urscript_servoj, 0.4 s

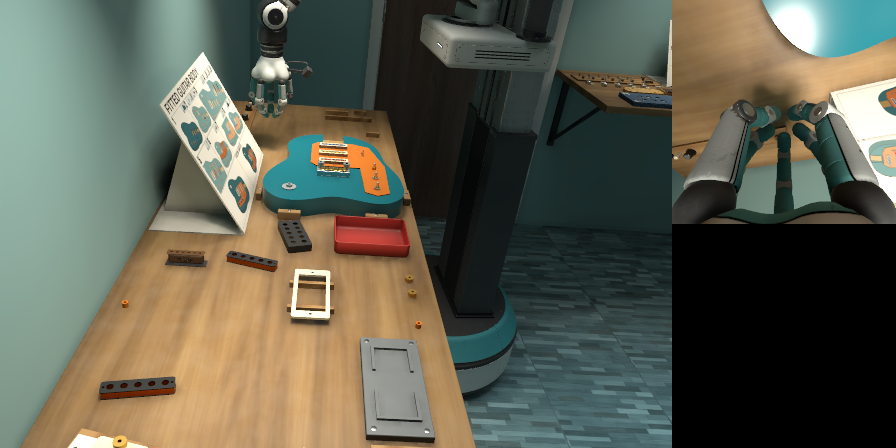R joints -12 48 96 0 36 -6, 607 121 100, 0 0 -100, 95 32 0, 24, tips 0 -20 146, 20 -6 147, 11 16 147, -12 16 146, -19 -6 146. Torso joints 830. Base. Camera 600 1634 600, -11 -87 -49, -99 9 7
servoj([-0.2142, 0.8339, 1.6764, 0.0066, 0.6272, -0.1127])
rq_move(217)
set_thumb([0.000, -0.020, 0.146])
set_index([0.020, -0.006, 0.147])
set_middle([0.011, 0.016, 0.147])
set_ring([-0.012, 0.016, 0.146])
set_little([-0.019, -0.006, 0.146])
set_torso([0.830])
set_base([0.000, 0.000, 0.0000])

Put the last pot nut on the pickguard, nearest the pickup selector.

servoj([-0.0522, 0.9660, 1.4266, 0.0064, 0.7458, -0.8592])
rq_move(216)
set_thumb([0.000, -0.021, 0.146])
set_index([0.019, -0.006, 0.147])
set_middle([0.011, 0.015, 0.146])
set_base([0.000, 0.000, 0.0002])
